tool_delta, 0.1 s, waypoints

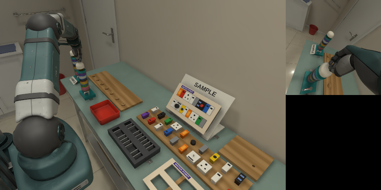R -419 452 1027, -5 100 -1, -10 0 99, 0, tips 16 43 120, 23 56 123, 6 56 123. Base. Camera 718, -1 58 81, 100 1 0

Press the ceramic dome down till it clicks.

R500500509500500500514t499490504i501505502m500505502 B500500500
